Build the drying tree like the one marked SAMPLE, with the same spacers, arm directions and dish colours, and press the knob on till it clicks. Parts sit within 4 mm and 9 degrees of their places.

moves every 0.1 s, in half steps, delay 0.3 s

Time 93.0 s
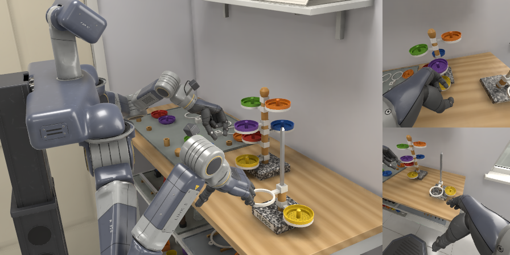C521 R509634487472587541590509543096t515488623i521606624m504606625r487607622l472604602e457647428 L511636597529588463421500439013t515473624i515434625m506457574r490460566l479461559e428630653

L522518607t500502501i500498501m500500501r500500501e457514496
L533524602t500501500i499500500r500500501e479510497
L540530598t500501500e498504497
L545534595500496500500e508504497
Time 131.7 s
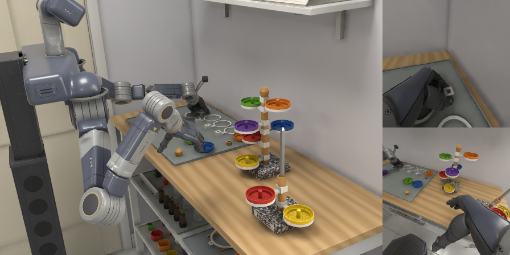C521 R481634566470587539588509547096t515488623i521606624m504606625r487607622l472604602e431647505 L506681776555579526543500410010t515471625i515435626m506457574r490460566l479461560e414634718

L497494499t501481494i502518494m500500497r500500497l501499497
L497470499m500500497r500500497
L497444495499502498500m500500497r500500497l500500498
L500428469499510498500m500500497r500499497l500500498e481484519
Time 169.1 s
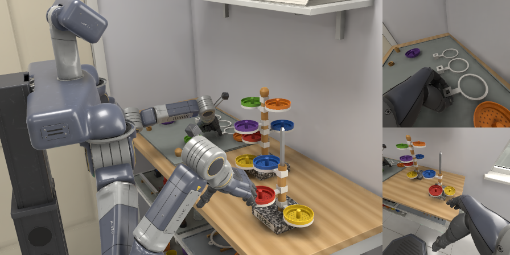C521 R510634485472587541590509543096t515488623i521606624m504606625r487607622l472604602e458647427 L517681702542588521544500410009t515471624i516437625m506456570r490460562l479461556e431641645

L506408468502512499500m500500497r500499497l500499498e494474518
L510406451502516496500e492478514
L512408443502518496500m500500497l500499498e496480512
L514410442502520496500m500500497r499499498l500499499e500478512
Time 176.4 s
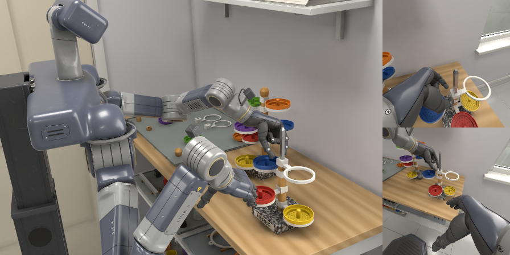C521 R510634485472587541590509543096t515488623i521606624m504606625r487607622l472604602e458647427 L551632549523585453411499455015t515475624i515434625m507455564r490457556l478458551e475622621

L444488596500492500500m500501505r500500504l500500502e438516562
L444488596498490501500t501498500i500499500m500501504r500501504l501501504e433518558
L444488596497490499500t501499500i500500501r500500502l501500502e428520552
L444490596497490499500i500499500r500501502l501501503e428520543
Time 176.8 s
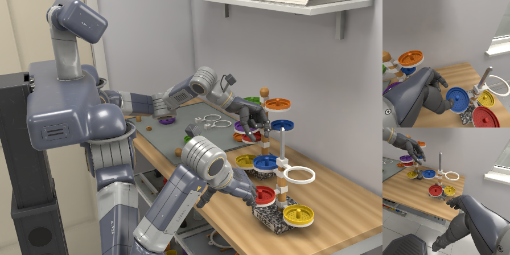C521 R510634485472587541590509543096t515488623i521606624m504606625r487607622l472604602e458647427 L540628570527584454414500450019t515477624i515430625m507456572r490459563l478460556e462624635

L445490598500490500500t500495499i500505499l500500501e424520540
L445492598500490500500t499500500i500502500e421518535
L447494597499490498500t500496499i500505499r500500499l500500499e420522526
L447498597499488498500t500502500i500499500r500499500l501500500e419526517
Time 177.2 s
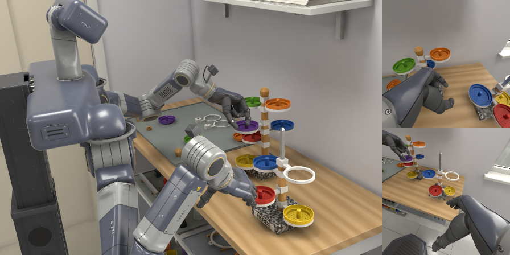C521 R510634485472587541590509543096t515488623i521606624m504606625r487607622l472604602e458647427 L529626591531584455418499443017t515475624i515430625m507457574r490460566l479461559e446629645

L447504597497484499500l500500501e419528510
L449510595498484501500t500502501r500500501l500500501e420528505
L449516595500482500500t500496500i500504500r500500499l500500499e422530496
L450520594500480500500t500499500i500501500r500501500l500500499e425532490
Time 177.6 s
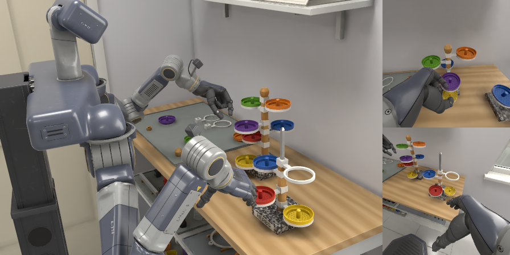C521 R510634485472587541590509543096t515488623i521606624m504606625r487607622l472604602e458647427 L517626612536583457424499435016t515475624i515432625m507457574r490459566l479461559e428635650

L450524594500478500500t500495499i500504499r500500499e433532483
L452528593500478500500t500501500i500499500r500500501l500500501e437532478
L452530593499478498500e442530475
L453530595499478498500i500497501e448528473
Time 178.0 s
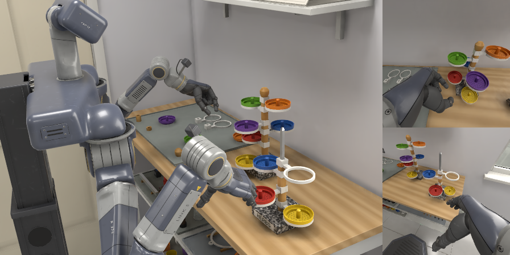C521 R510634485472587541590509543096t515488623i521606624m504606625r487607622l472604602e458647427 L507630633543582462434499425013t515473624i516433625m507457574r490460566l479461559e411641647

L453528595500476500500t500496500i500503500r500500499l500500499e455524474
L452528593502476499500t500500501i499500500r500500499l501500500e463520474
L453528591502478499500t500496499i500504499l501500499e468518475
L454530592500478500500t500502500i500499500l501500500e475516478
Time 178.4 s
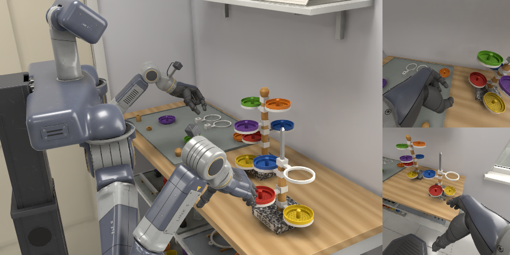C521 R510634485472587541590509543096t515488623i521606624m504606625r487607622l472604602e458647427 L497637654549581469448499415013t515473624i516432625m507457574r490460566l478461560e400648642

L454530592499476498500e478512480
L452530593499476498500t500502501e481510484
L452528593502476499500e486506490
L452528593502476499500i500499500e489504493
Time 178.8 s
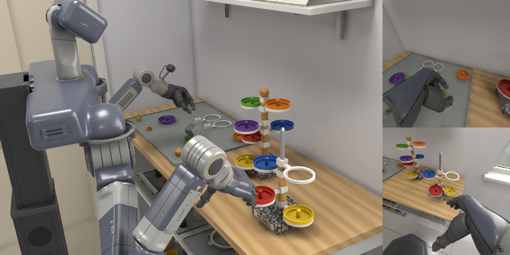C521 R510634485472587541590509543096t515488623i521606624m504606625r487607622l472604602e458647427 L488643675554581478463499407012t515472624i516433625m507457574r490460566l479461559e393651637

L454528592502476499500i499500500e493500497
L453528591502478499500i500499501e496496500
L453528591499478498500i500501501e498494504
L454528592499476498500t500499500i499500500e501492509
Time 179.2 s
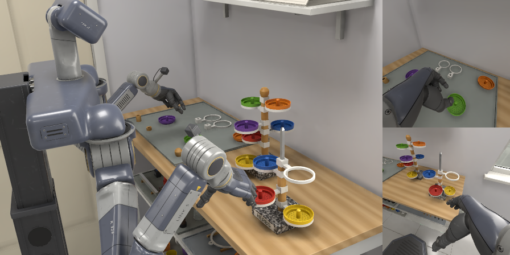C521 R510634486472587541590509543096t515488623i521606624m504606625r487607622l472604602e458647427 L478650696558581488480500402013t515473625i515433625m507457574r490460566l479461559e391652635

L455528591502476499500i500502500e505490511
L455528591502476499500e507488515
L454528592502476499500e509484518
L454528592502476499500e512480523
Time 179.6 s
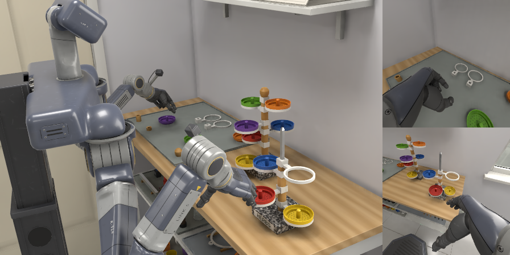C521 R510634486472587541590509543096t515488623i521606624m504606625r487607622l472604602e458647427 L468656717560580498497499400013t515472625i515433626m507457574r490460566l479461559e391650637

L455528591502476499500e516476525
L458526585502478499500
L467518568502482499500
L477512550502486499500
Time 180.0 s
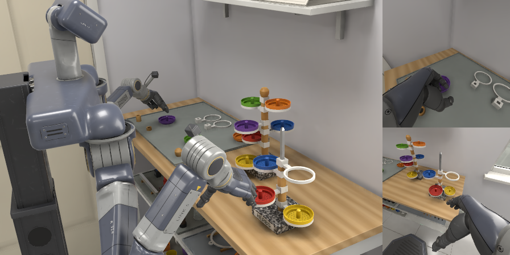C521 R510634486472587541590509543096t515488623i521606624m504606625r487607622l472604602e458647427 L458663738560579508514499401012t515472625i515434626m507457574r490460566l479461559e393646642

L484508531502490499500
L490504518
L494502509
L498498504500498500500
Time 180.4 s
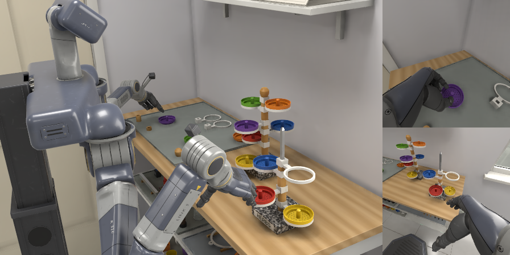C521 R510634486472587541590509543096t515488623i521606624m504606625r487607622l472604602e458647427 L452667750560579515524500403012t515472625i515434626m507457574r490460566l479461559e397641646

hold
hold
hold
hold
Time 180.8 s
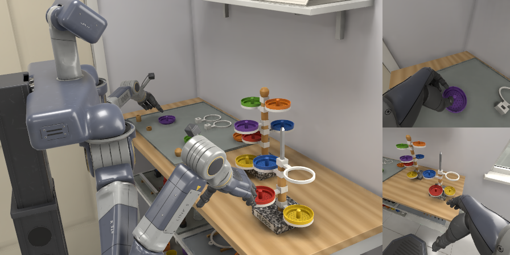C521 R510634486472587541590509543096t515488623i521606624m504606625r487607622l472604602e458647427 L452667752560579516526500403012t515472625i515434626m507457574r490460566l479461559e398641646

hold
L500498496
L501498494
hold
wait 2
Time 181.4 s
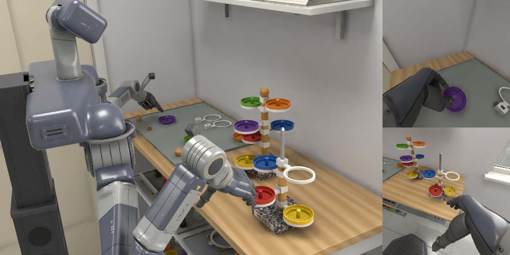C521 R510634486472587541590509543096t515488623i521606624m504606625r487607622l472604602e458647427 L452667751559579516526500403012t515472625i515434626m507457574r490460566l479461559e398641646

L510514501
L519528505
L522536505
L517536504t500495500i500506500
L510532501i500507500
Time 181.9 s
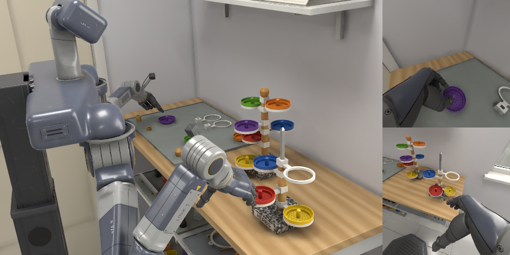C521 R510634486472587541590509543096t515488623i521606624m504606625r487607622l472604602e458647427 L454670752560579515526500403012t515472625i515434626m507457574r490460566l479461559e400641646

L506526499t500494500i501507500
L502514499t500495500i501507500
Lt500495500i501507500
L499498498t500497499i500504499
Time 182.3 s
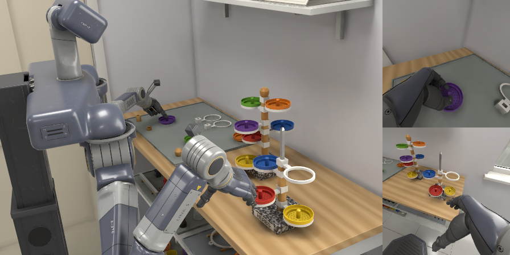C521 R510634486472587541590509543096t515488623i521606624m504606625r487607622l472604602e458647427 L457677753559579515526500403005t515468625i515439626m507457574r490460566l479461559e403642646

Lt500492497i501509496m500500499r500500499l500500499
Lt501486495i502514494m500500497r500500497l500500497
L499494498t502484495i503515494
L499470498m500500497r500500497l501500497e489490505
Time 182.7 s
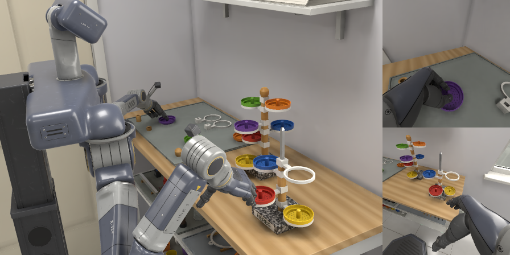C521 R510634486472587541590509543096t515488623i521606624m504606625r487607622l472604602e458647427 L457678753560579516526500403001t515466625i516443627m507457574r490460566l479461559e403642646

L501442494t501485495m500500497r500500497
L515424474502506499500t501486495m500500497l500499498
L530418453502510499500m500500497r500500497l500500498
L544422438501512502500
